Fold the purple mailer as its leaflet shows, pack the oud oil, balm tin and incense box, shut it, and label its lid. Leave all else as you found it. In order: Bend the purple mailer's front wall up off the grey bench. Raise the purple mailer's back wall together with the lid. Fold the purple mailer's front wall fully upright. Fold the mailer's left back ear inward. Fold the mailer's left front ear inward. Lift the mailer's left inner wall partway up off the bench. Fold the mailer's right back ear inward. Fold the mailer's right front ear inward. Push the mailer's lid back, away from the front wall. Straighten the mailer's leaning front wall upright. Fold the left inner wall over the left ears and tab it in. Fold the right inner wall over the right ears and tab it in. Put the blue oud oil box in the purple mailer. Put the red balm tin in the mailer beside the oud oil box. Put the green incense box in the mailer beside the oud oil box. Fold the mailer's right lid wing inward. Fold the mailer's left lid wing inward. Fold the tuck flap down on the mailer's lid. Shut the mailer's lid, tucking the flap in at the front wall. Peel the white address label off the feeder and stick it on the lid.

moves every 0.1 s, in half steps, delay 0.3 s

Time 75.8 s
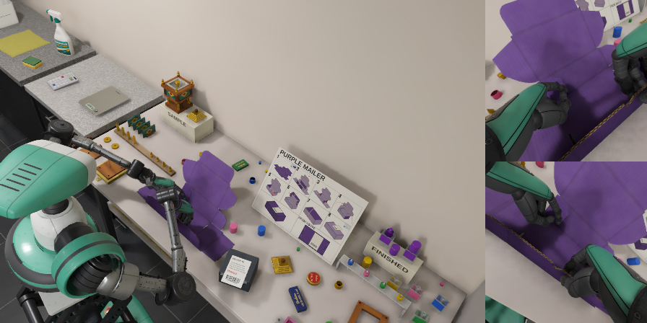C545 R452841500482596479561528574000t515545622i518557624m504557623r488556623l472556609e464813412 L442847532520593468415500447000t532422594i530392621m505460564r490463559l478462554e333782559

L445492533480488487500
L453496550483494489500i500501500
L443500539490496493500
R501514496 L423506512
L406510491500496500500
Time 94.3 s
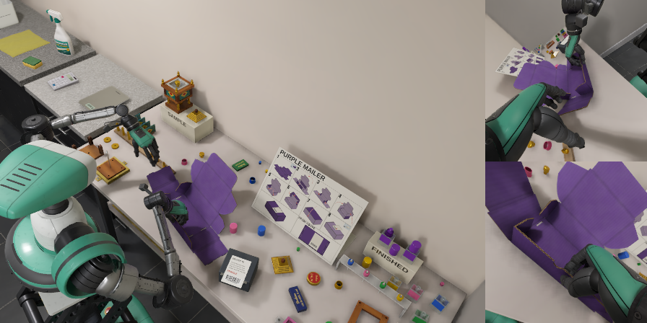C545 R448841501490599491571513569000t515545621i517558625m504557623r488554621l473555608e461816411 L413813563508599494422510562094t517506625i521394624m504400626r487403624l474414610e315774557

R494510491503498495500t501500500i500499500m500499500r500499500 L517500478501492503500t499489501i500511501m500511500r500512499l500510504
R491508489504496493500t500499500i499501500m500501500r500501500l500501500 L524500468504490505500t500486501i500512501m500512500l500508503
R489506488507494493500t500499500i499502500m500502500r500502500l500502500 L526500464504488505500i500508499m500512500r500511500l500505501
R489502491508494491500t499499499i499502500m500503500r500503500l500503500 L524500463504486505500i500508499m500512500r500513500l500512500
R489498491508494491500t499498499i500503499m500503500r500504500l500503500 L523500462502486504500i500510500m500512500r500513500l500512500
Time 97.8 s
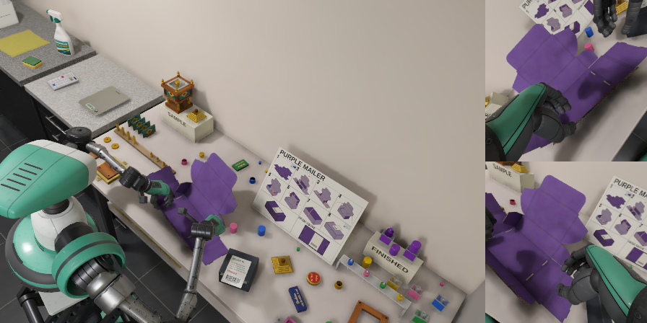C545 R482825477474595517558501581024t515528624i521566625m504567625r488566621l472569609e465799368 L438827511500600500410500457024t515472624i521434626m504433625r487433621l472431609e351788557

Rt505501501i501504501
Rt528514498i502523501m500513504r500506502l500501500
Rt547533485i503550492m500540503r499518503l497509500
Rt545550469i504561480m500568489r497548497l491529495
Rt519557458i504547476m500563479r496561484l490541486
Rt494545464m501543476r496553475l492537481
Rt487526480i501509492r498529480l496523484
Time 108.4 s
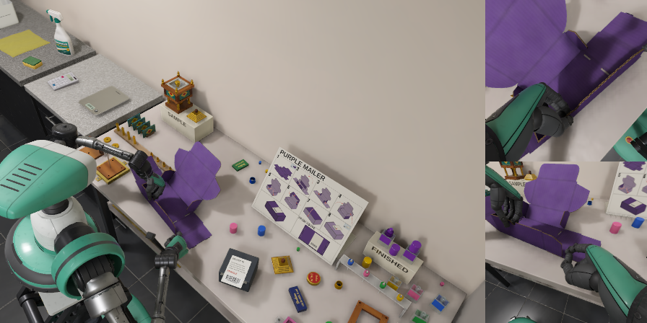C545 R444849475456582537566501575000t533578594i529610621m505540564r490538559l478537555e447807353 L423839530469593481419464454000t515459623i519446623m504447624r488451620l473447610e337785559

R541504532500480500500
R542502537500470500500
R540500545500466500500
R530498546500466500500
R515496539500470500500i500503499
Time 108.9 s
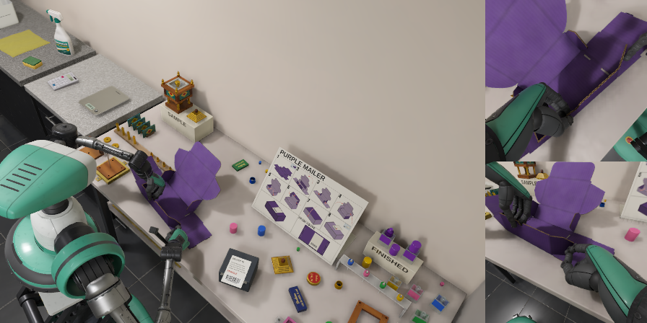C545 R445850483453582533558501581000t533578594i529608622m505540564r490538559l478537555e449813362 L423839530469593481419464454000t515459623i519446623m504447624r488451620l473447610e338785559

R506496530500474500500i500504499
R504498527500476500500
R504496527499474497500
R502492526499468494500
R503490524500462493500
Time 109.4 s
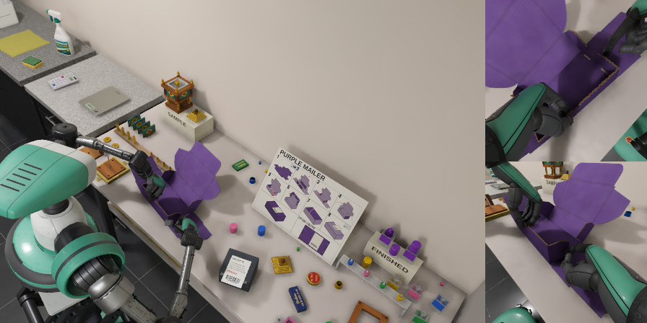C545 R451850492445582517531501595000t533578594i528610622m505540564r490538559l478537555e458814376 L423839530469593481419464454000t515460623i519447623m504447624r488451620l473447610e338785559

R502492523500460493500
R501492520500464493500i501501499
R499492516499468490500
R497492515500470488500
R497490515502470489500i502500500 Lt503471485
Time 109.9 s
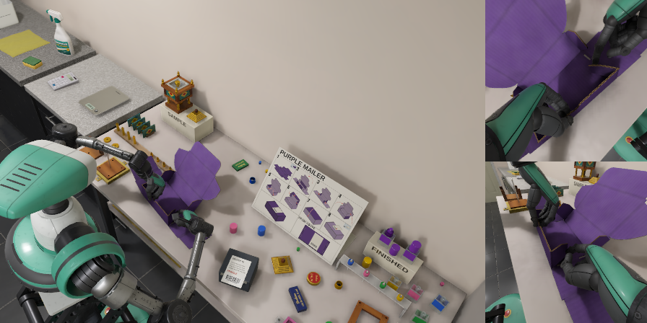C545 R452848498447585500501500600000t533578594i528611621m505540564r490538559l478537555e462815390 L423839530469593481419464454000t515460623i519447623m504447624r488451620l473447610e337785559

R498492513501472491500
R498492513501472491500i501499500
R497492512501472491500i501499501
R493494510504470491500
R493494507506470492500
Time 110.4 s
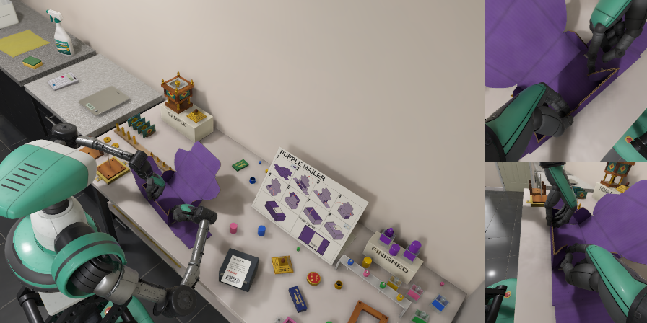C545 R452846501456589488475501597000t533578594i529611621m505540564r490538559l478537555e465813402 L423839530469593481419464454000t515460623i519447623m504447624r488451620l473447610e337785559

R493494507506470492500
R493494507504472491500i501501499
R492492509504472491500
R496494507503478492500i500500499
Ri500499500
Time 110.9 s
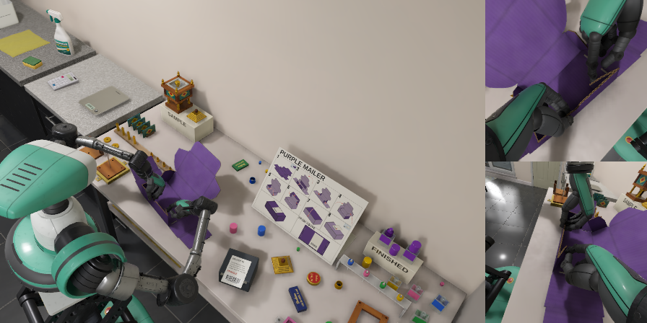C545 R451845503467593481450500587000t533578594i529611622m505540564r490538559l478537555e466811410 L423839530469593481419464454000t515460623i519447623m504447624r488451620l473447610e337785559

R501502498499504502500
R505504496497516508500
R511506495496524509500
R511506495494526508500
R511506495494526508500
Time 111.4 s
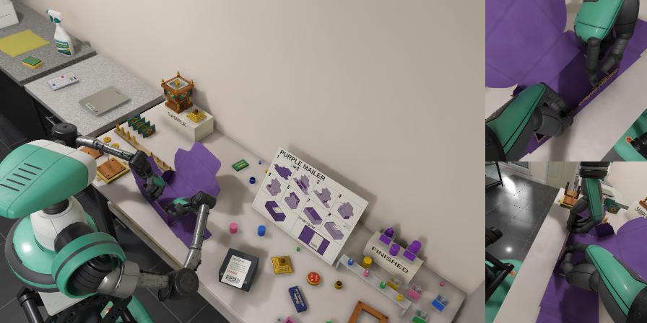C545 R450844503472594479443501582000t533578594i529610621m505540564r490538559l478537555e466809415 L423839530469593481419464454000t515460623i519447623m504447624r488451620l473447610e337785559

R511506495494526508500
R514508490495528511500i500499501e502504468
R515508484496530517500
R517512478496532521500
R517512478496534521500i500501500
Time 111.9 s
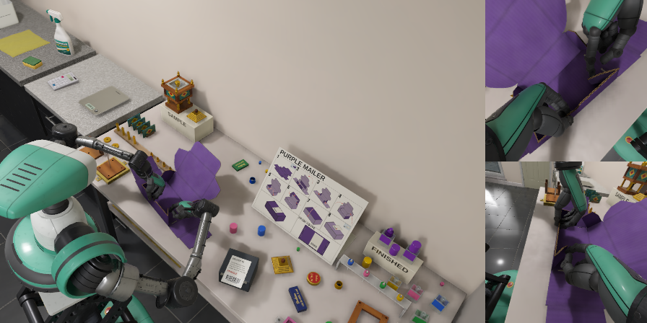C545 R452845502460590483463501593000t533578594i529610621m505540564r490538559l478537555e465811409 L423839530469593481419464454000t515460623i519447623m504447624r488451620l473447610e337785559

R515508474496532517500
R510504466497528508500
R508498462499524502500
R508498462500524500500
R508494469505514496500
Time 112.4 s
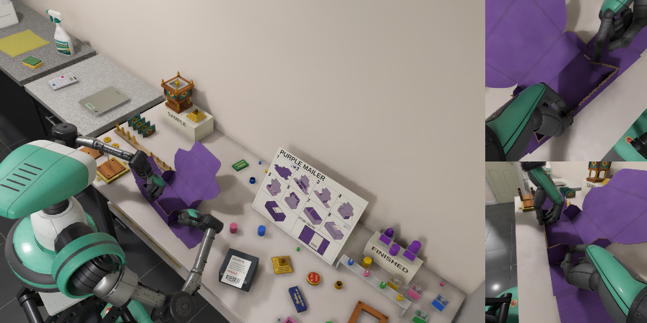C545 R456847497444582493488500599000t533578594i529610622m505540564r490538559l478537555e464814397 L423839530469593481419464454000t515460623i519447623m504447624r488451620l473447610e337785559

R510488478512498489500
R511484483517486482500
R510484485518482480500
R510484485518482480500
R510484485517482482500
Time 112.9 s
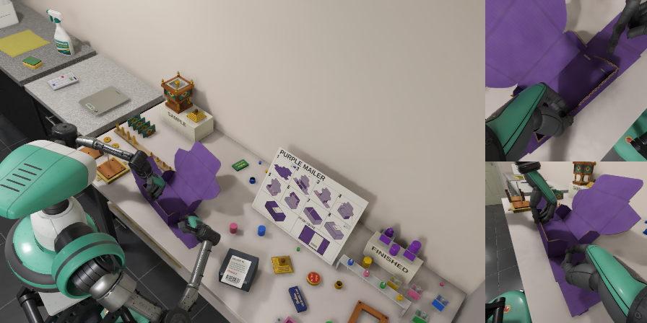C545 R458846489446584504502497600000t533578594i529610622m505540564r490538559l478537555e462812383 L423839530469593481419464454000t515459623i519447623m504447624r488451620l473447610e337785559

R508484488517484482500
R507486497515484484500
R505486503515484484500
R503488507515484484500
R503488507515486484500
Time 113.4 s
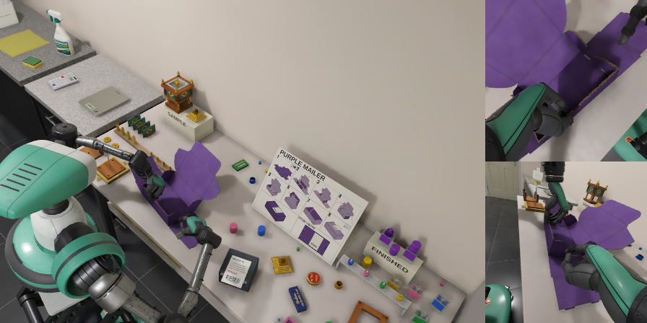C545 R461842485461591512484481597000t533578594i529610622m505540564r490538559l478537555e462810377 L423839530469593481419464454000t515459623i519447623m504447624r488451620l473447610e337785559

R503488507515486484500
R502490504512488489500
R501496503506494494500
hold
hold
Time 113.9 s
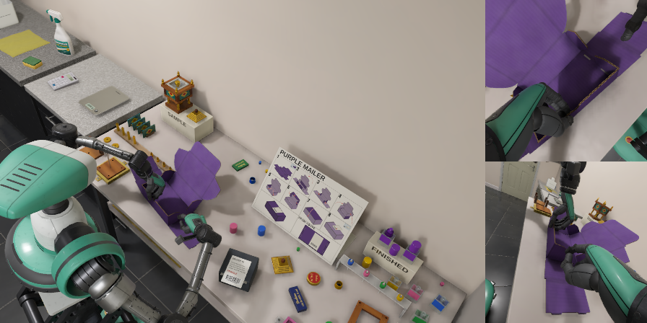C545 R462839486472594519469472591000t533578594i529610622m505540564r490538559l478537555e462810377 L423839530469593481419464454000t515459623i519447623m504447624r488451620l473447610e337785559

hold
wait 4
R512500486500504500500 L497508498499506502500
R523500469500508500500 L502502497499510502500
R531500460502510501500 L523502487
R529498459502510501500 L546502473
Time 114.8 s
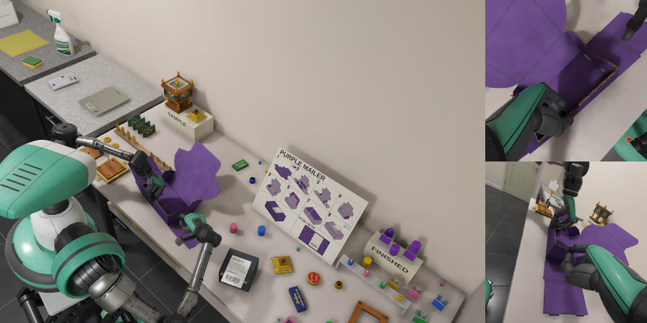C545 R463838486473594521466470589000t533578594i529610622m505540564r490538559l478537555e462811377 L423839530469593481419464454000t516459623i519447623m504447624r488451620l473447610e337785559

R531500460500510500500e496472459 L560502463t500471485m500506497
R532500459500510500500 L566504462
R532500459500510500500 L565504464
R527500463500510500500 L557504464499504502500
R515500477 L538504475499514502500m500504498
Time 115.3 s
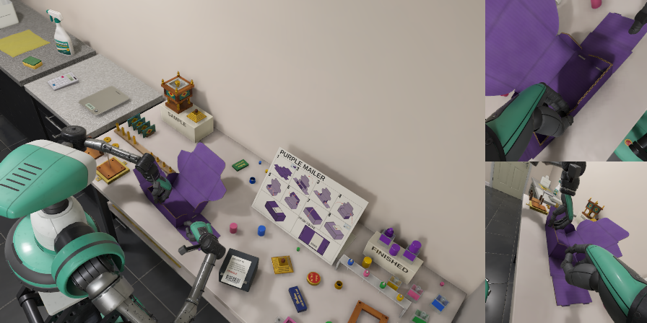C545 R470838477475594524474470592000t533578594i529610622m505540564r490538559l478537555e460806368 L432839525468593482417464457000t515459623i519446623m504447624r488452620l473447610e346787558

L518504488500522500500
L505506496498516499500
L499510497
R502500501 Li501517492m501502499
L499510497499502502500
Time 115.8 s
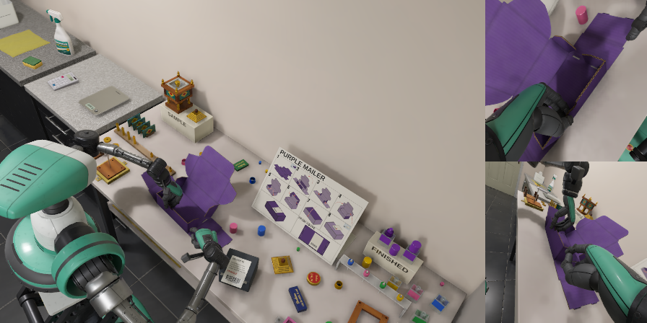C545 R475838470477594526479469593000t533578594i529610622m505540564r490538559l478537555e459801361 L442839520466593486414463465000t515459623i518445624m503449624r488452620l473447610e359789555

Lt499472485i503518491
hold
L498510499
Li501517493m500503499
L498512496
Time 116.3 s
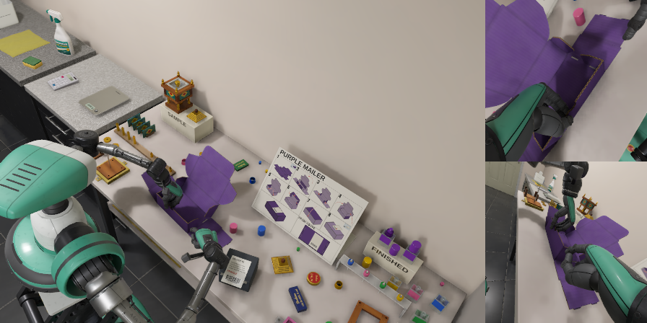C545 R475838470477594526479469593000t533578594i529610622m505540564r490538559l478537555e459801361 L442839520467593485413464466000t515459623i518445623m504448624r488452620l473447610e359789555

hold
Li503518491
hold
Li502518492
Li500515494m500502499
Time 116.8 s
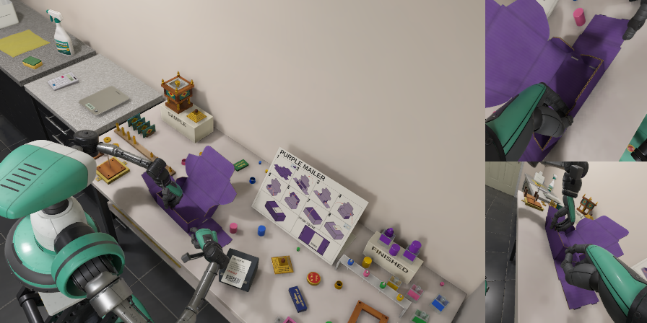C545 R475838470477594526479469593000t533578594i529610622m505540564r490538559l478537555e459801361 L442839520467593485413464466000t515459623i517445623m504448624r488452620l473447610e359789555

Rt504502500i500505497m500499506r500499501
Rt514509497i499513493m500504533r500497515l500498504
Rt520516491i498525484m499545561r497519551l497504531
Rt518520483i498525481m499604538r493573557l488539549
Rt510519479m499606502r492606520l485580529
Rt501511487r495585486l485579498
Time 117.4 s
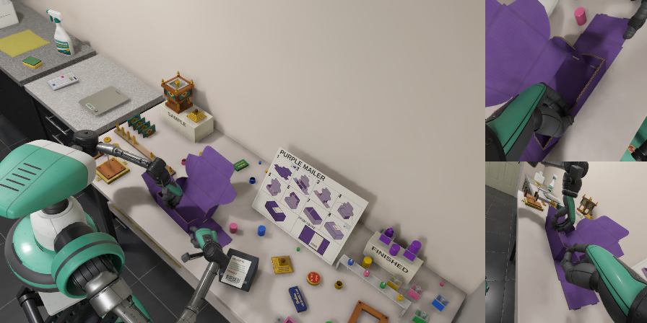C545 R475838470477594526479469593000t538581595i529616619m506538575r491536563l478537556e459801361 L442839520467593486413464466000t517459623i520445624m504449624r488452620l473447610e359789555

Rt498505495i500504495m500520484l490546482
Rt498500501m500506493r500511490 Lt496471485i500516493m500501499
R503502502r500504496l499504496
R517506518504494498500 L499506497
R531510537506488494500l500500499 L499502497i497512495
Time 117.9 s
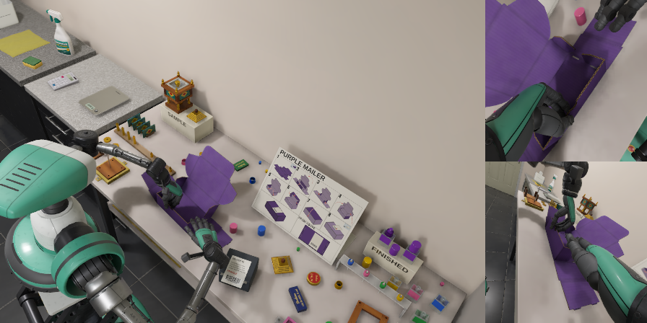C545 R475838470477594526479469593027t556604574i527641599m504651605r482641601l461619590e459801361 L442839520467593485413464466000t517459623i520445624m504449624r488452620l473447610e359789555

R540512548508486491500t501501499l500500499 L500502500
R539512550507486490500 L499502502499504502500
R537510549507486490500 Lt495473485i498516493
R539510547507486490500 L499502502
R539510547508486491500 L499504502499510502500
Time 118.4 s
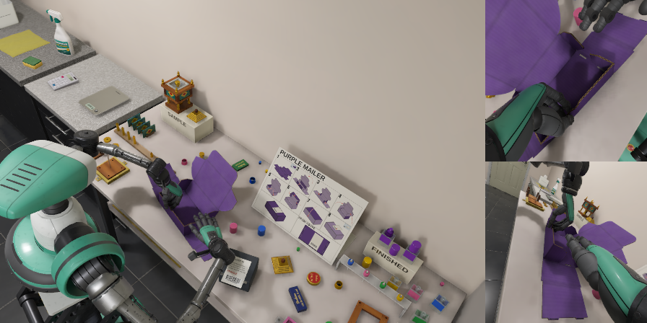C545 R480840476478594528472467590030t555603575i527643597m504653602r482645597l461622586e461807369 L442839520467593486413464466000t517459623i522444624m503447624r488452620l473447610e359789555

R537510546508486491500 L500502500499520502500t496473486i500517492m501504499r500501499
R523506530504490493500 L500502500499524502500
L499504497497524501500
L499506497497516501500i498516493r500499501
L498510496
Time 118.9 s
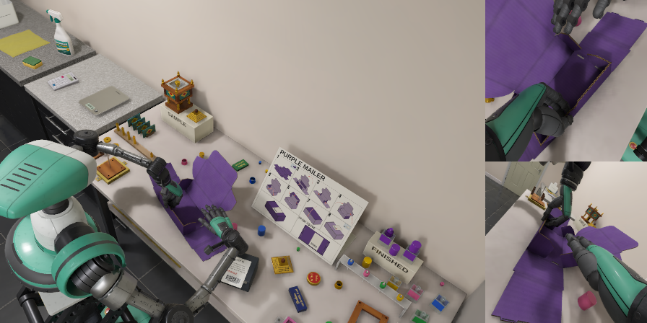C545 R490843489481593531458464583029t556604574i527643597m504653602r482645597l460623585e465811388 L442839520465593488411463472000t516458623i520444624m503447624r488452620l473447610e359789555

hold
hold
hold
hold
L498510499
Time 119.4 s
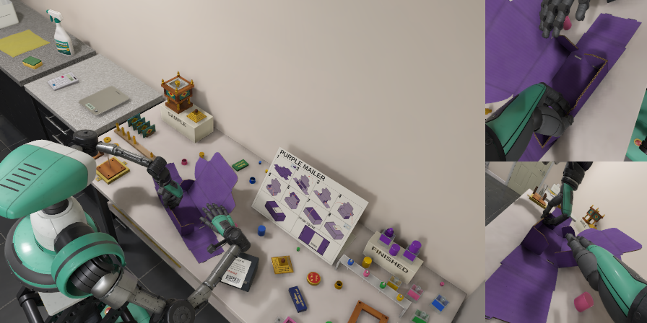C545 R491843490482593531456464582029t556604574i527643597m504653602r482645597l460623585e465811390 L442839520465593492409464482000t516459623i521444624m504448624r488452620l473447610e358789555

hold
L498512499
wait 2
R487512491501512498500
R472522484501520498500 L497514498
R473528490501516498500
R486528503500506500500
R494532508 Li499517492m500502499
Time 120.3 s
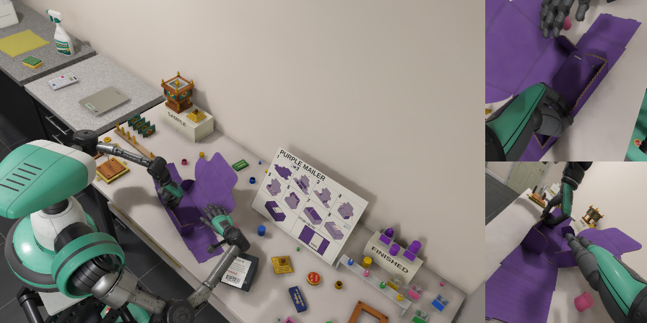C545 R490843490484593532458464583029t556604574i527643597m504653602r482645597l460623585e464811387 L442839520465593491409464482000t516459623i521445624m504449624r488452620l473447610e358789555

R498530506
R501518503
R498506499
R487504491
R472504484m500499502
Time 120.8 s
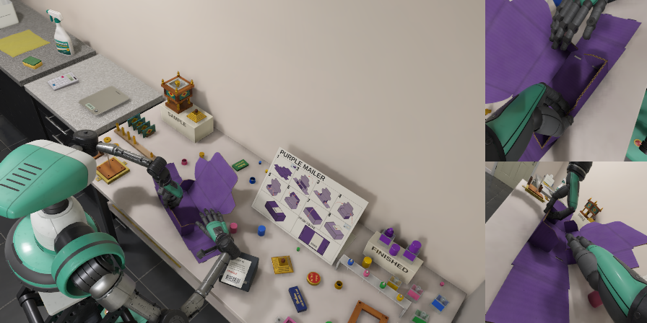C545 R486850489486593533464464586029t556604574i527643597m504653602r482645597l460623585e461814383 L442839520465593491408464482000t516459623i520445624m504449624r488452620l473447610e358789555

R463506480m501499502r500499502e491494463
R460510481r500499502
R462516482
R465520484r501497504
R474516495m500500499
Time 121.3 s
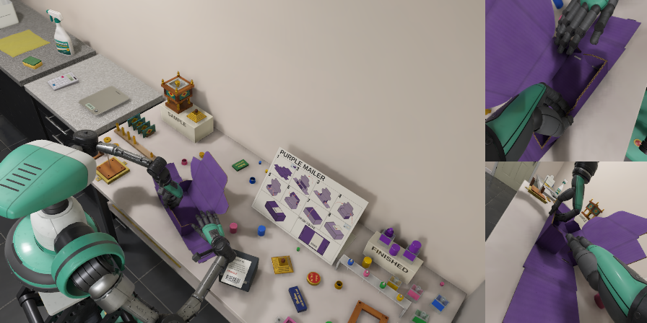C545 R481852486487593534464464586029t556604574i527643597m504654602r482646595l460623585e459814378 L442839520465593491408464482000t515459623i520445623m504448624r488452620l473447610e358789555

R486512507
R489510509
R489512505
Rr499496505l500500501 L496514499
R496510502r500495506
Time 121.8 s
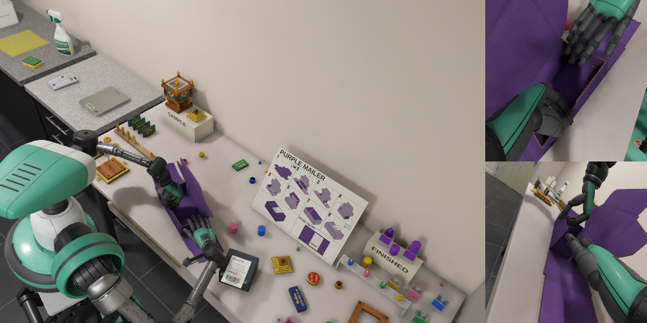C545 R474854484487593534464463586029t556604574i527643597m505653602r483648594l460623585e456814373 L442839520465593491408464482000t515459623i520445624m504448624r488452620l473447610e358789555

Lt496472485i500518492m500501500
Rr501494507
Rr501493507l501498502 L502502501501500498500t497479490i500513494
Rr501493508 L498504499504496491500t498492497i499505498
Rr501492508l500501498 L494508498507492478500t500501500i499500500m500499500
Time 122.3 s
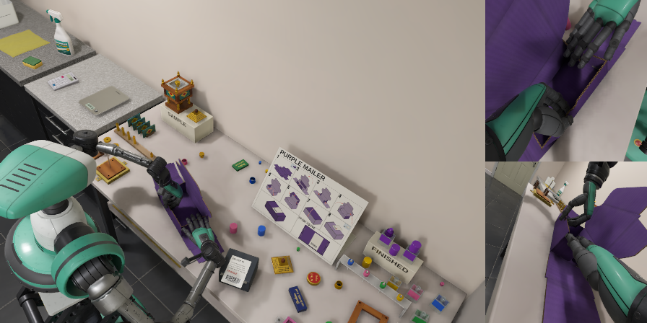C545 R473855484486593535465462586029t556604574i526644596m505653602r482648594l460622586e456815373 L442839520465593491408464482000t515459623i520445624m503448624r488452620l473447610e358789555

Rr501493508l500501498 L491506499507490471500t500501500i500498500m500498500r500498500l500498500
Ri501500501r501492508l500502497 L491504499509488468500t500501500i500497500m500497500r500497500l500497500
Rr501492508 L494500498509486468500t499501500i500497500m500497500r500496500l500496500
Rr501492509 L497490498510488471500t499507500i500493501m500492500r500492501l500494500
R498510499i500497503r501492509l500502498 L498456499506492480500t499513501i500487502m500487501r500487501l500489500
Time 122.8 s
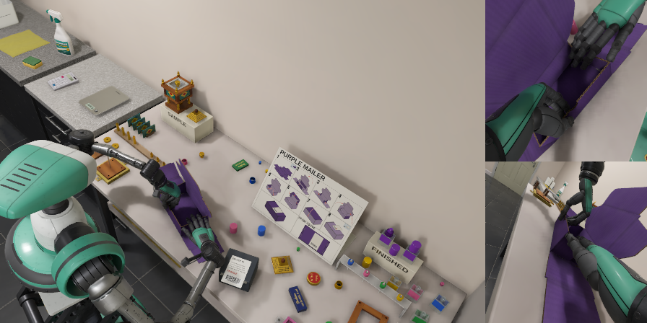C545 R472855485486593535465462585029t556604574i527644596m505653602r482645596l460621587e456815373 L441839520478597494406478475001t516462624i520444624m503448624r488451620l473446610e352790556

Ri500496504 L503426502502496489500i501489501m500488501l499488500
Ri500497503r500493508l500502497 L512428510505498484500i501494501m500492501r500490501l500490500
Ri500499501l500503497 L521448519511496476500t500503500i501500500r499492501e488482507
L525460524513496470500
L527460528512496467500m501499500
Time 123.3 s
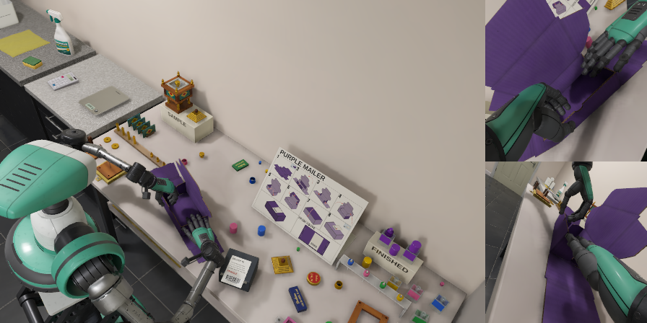C545 R472855485486592536465462585029t556604574i527644596m505653602r483645597l460621587e456815373 L441834520499600500406499467021t515471624i520433625m503436625r488440621l473436610e345790557

Rr501492508l500503497 L527462525512496467500
Ri501500500l500503496 L530460527513496466500
Rr501492509l500504496 L540460538513500466500
Rr500492509 L551462550512506467500
Ri500499501 L554474552508510477500
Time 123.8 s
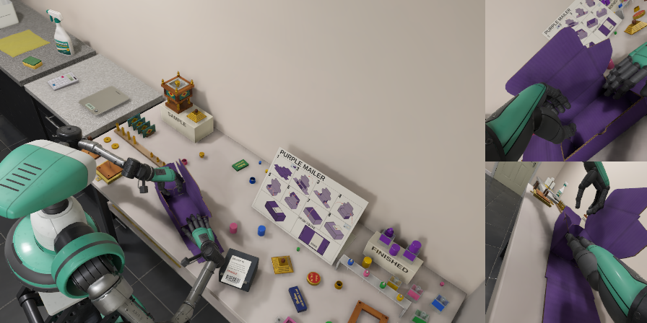C545 R472855485486592536465462585029t556604574i527643597m505653602r482646596l460622586e455815373 L448819526525596511410527465029t515475624i521431625m504431625r487430622l473429610e342787558

Rr500491509l499503496 L545488544502510489500
Ri500499502l499501499 L507498529499516502500m499499500
Rr501492509 L466502516498524511500
Rr501492509 L441504509497528512500
Ri499498502l500499500 L438504507497530512500
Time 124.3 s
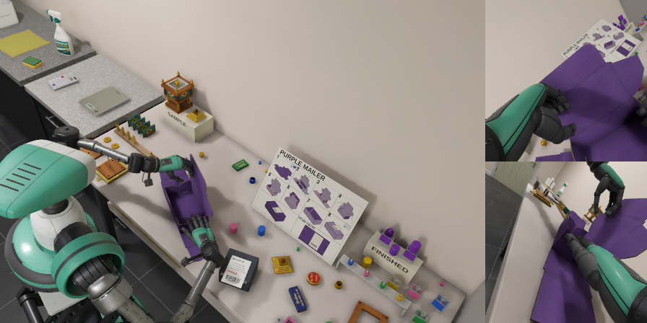C545 R472855485486592536465462585029t556604574i527644596m505653602r482645597l460625583e456815373 L459811536546587517418549471029t515475624i521431625m504431625r487430622l473429610e340788558

Ri499497503r501492508l500499501 L442504508497530512500
Rl500498501 L444504509497530515500
Ri500499500l500498502 L450506517498534513500
Ri500501499l500501497 L457506529501536510500
Rl500501497 L461506537500538507500
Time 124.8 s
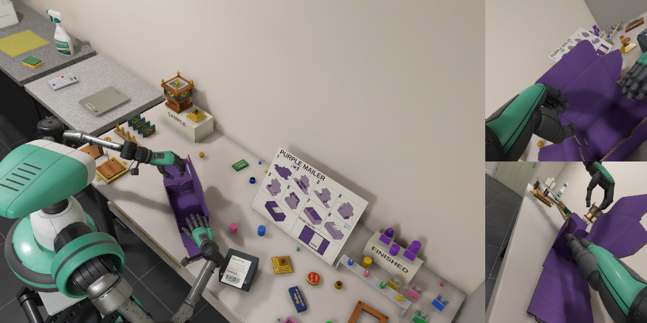C545 R472855485486592536464462585029t556604574i526643598m505653602r482645598l460623585e456815373 L448812539540592505409540492029t515475624i521431625m503430625r487430622l473429610e324778559

Ri500501499l500501497 L461506537502538508500
Rl500501497 L461506537502540508500
Rr502494506l500498500 L462506535502540508500
Rl499501496 L462506535502540508500
Rr502494506 L462506535502540508500
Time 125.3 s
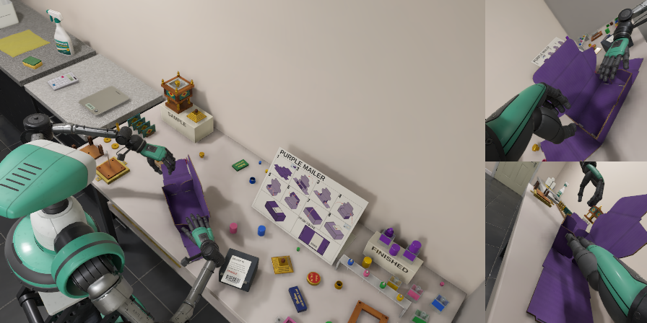C545 R472855485487592536464462585029t556604574i527643597m505653602r482644598l460623585e456815373 L436814546531595495408531522029t515475624i521431625m503430625r487430622l473429610e315773557

Rl500499499 L468510546498540503500
Rl500501499 L474512557495538497500e528508509
L479516565494536494500
Rl500500501 L480516566496536495500
Rr501493508 L479518565496536495500
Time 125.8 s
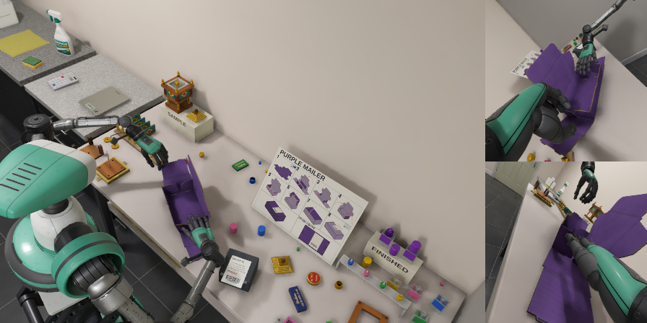C545 R472855485487593535464462585029t556604574i526643597m505653602r482644598l460624581e456815373 L425815556522597486419526553029t515475624i521431625m503430625r487430622l473429610e316774557

Ri501500500l500499501 L481516562496534495500
Rl500499502 L488510540497522498500
Rr501493507
Ri500500501l500499502
Rl500499502
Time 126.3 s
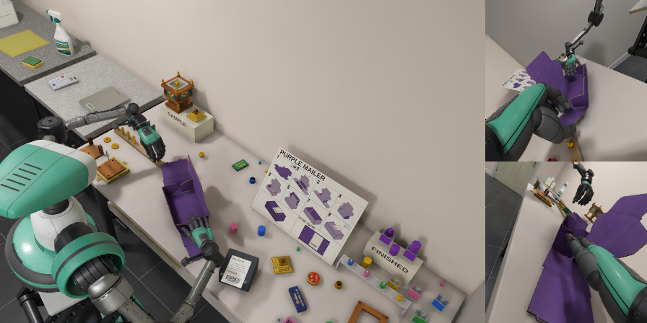C545 R472855485486593535464462585029t556604574i527643596m505653602r482645597l460624582e456815373 L420819571521595475441533574029t515475624i521431625m503430625r487430622l473429610e329778560

Rr501494507l500499502
R498512499493498503500i500498503r501494507l500499503 L514496490502492501500
R497512498491498506500i500497504r501494506l500499502 L533488476503480502500
R495512497491500511500r501494507l500498503 L545482468502474504500
R495512497490500512500i500497503l500499501 L546480466502472504500
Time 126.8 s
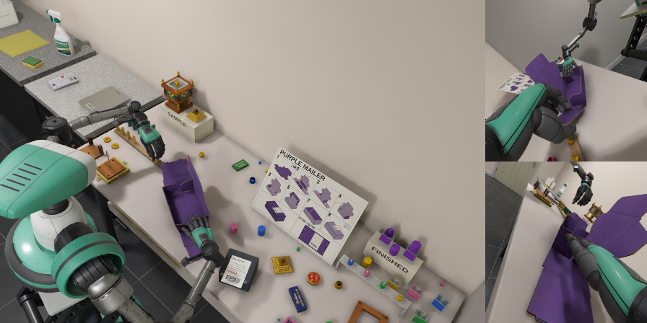C545 R472855485486592536464462585030t556604574i527645596m505653602r483644598l460624583e456815373 L419820573520594474444533576029t515475624i521431625m503430625r487430622l473429610e331779560

R495514497488498511500i500500499l500498502 L549480465505472503500
R495516497488498511500 L549482465505472503500
Ri501503496r500492508l499498502 L544486459502472501500e488486500
R497518498489500505500i501503495l499496504 L537490450498470496500
Ri501503495r499493507l499497503 L534492445497468493500
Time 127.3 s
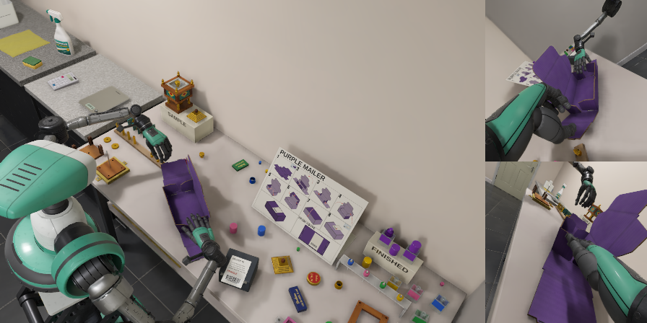C545 R471854485480592534467461586028t556604574i526641600m505653602r483646597l461624584e456815374 L429816566522596481428529563029t515475624i521431625m503430625r487430622l473429610e328777560

Ri501503495r499494506l499496504 L534494445497468493500m501500500
R498518496i500502494l498497503 L534494445497468493500
Ri500502494r499495505l499496504 L535492444497468493500
Ri500501498l499496503 L533492443497468493500
Ri500499502l499496503 L533492443497468493500
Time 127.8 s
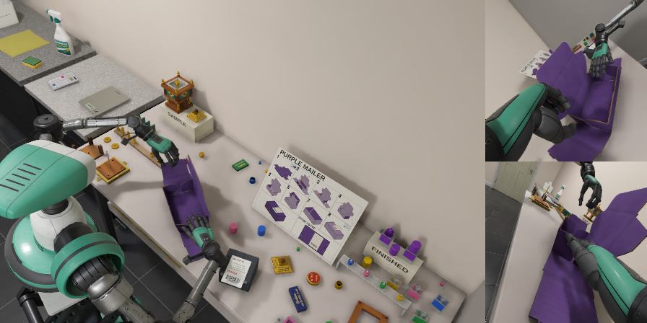C545 R471854484478592533468461586028t556604574i527642599m505653602r483644598l460625583e456815375 L439813553528595487415531542029t515475624i521431625m504430625r487430622l473429610e324775559

Rl499497501 L541494441497470493500
Ri500500501l499497502 L550496439498474492500
Ri500501500l499498501 L556498436499474490500
Rr500495506l499497502 L556498436499474490500e565528502
Rl499496503 L557496439499472490500
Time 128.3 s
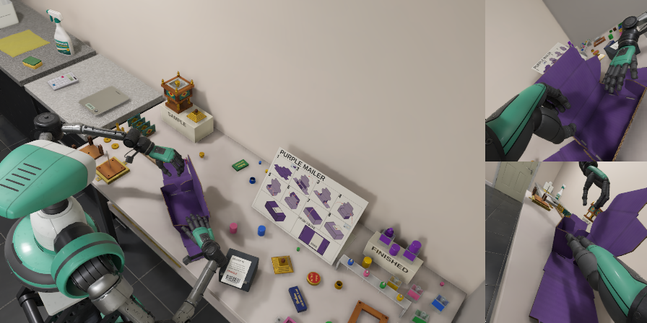C545 R471854484478592533468461586029t556604574i527643597m505653602r482644598l460626582e456815374 L448811539536593494408537516029t515475624i521431625m504430625r487430622l473429610e326774560

Rl499495504 L557496439499472490500
Rr500493508l499495506 L557498454499478490500
Rl499495507 L555498474501488491500
Rr501492509l500494508 L553502489502494494500
Rl500494508 L550502493501496496500
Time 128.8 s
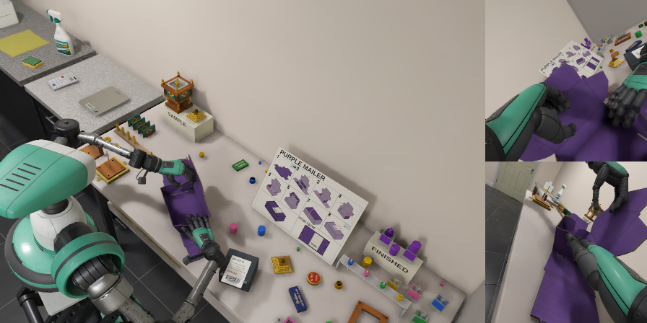C545 R471854484477592532468462586029t556604574i527644597m505653602r482647595l459626578e456815375 L462810523545589503411545495029t515475624i521431625m504430625r487430622l473429610e343782560

Rl500494508 L522506495499496504500
Rr500492508l500493508 L479508498498496513500e499484504
Rl500493509 L450510500497498522500m499499501
L441510502498498525500t500499500m499500501r500502500l500501500
L436520506496498528500t500497500
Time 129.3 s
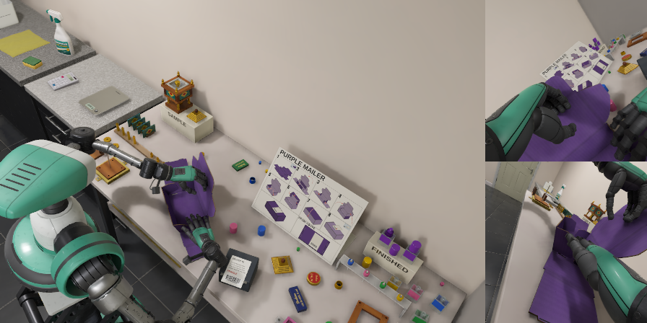C545 R471854484478592533468461586029t556604574i527644597m505653602r483645597l460626580e456815375 L474810518548588506413548488029t515475624i521431625m504431625r487430622l473429610e356787556

Rl500493509 L427534512495498530500t501491498i500504499m500502499
Rl500492510 L420542519495496533500t500499500i500502500
Rl500491510 L417544520495496533500t500502501
L417544520494498534500m500501500
Rl500491510 L420546519494498534500t500502500
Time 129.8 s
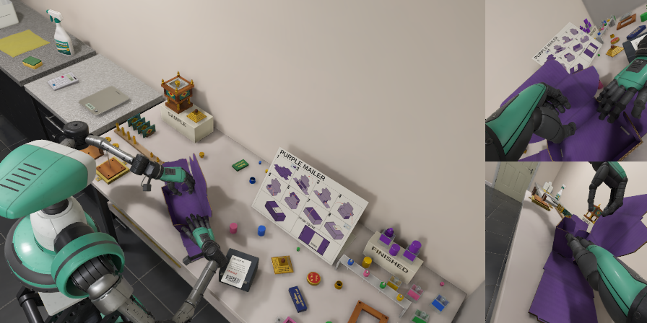C545 R471854484478592533468461586029t556604574i527644597m505653602r483644598l460626582e456815374 L458815519528596504405528485025t515472624i521432625m504431626r487432622l473429610e349782559

Rl500491509 L442534515496498524500
R498518499489498505500r499495506 L474516507
L496504502499500504500
Rr500496505l500489511
Rl501488511 L503500502
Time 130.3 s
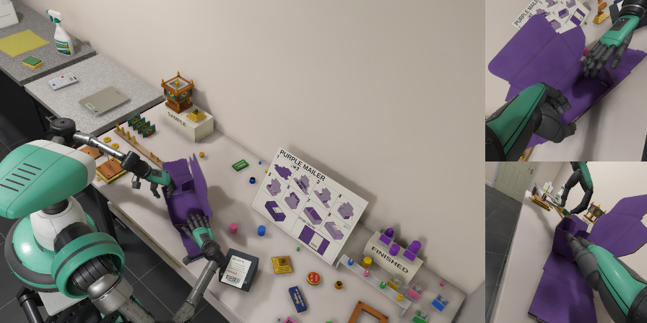C545 R471854484478592533468461586029t556604574i527644597m505653602r483643599l460625583e456815374 L437826523501600500402501482026t515474624i521433625m504433625r487432622l473430610e337780560

Rr500496505l501488512
hold
Rr499496504 L503500502
Rl501488512 L504502505
R498522496r499495505l501488512 L504502505
Rr499496504l501488511
